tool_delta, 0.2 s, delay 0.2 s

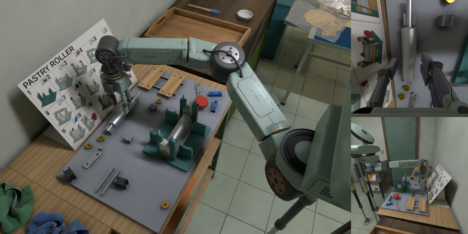R -206 757 680, 0 100 0, 89 0 -46, 50. Camera 845, 0 77 63, 100 0 0

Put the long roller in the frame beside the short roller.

R500499504500500500500
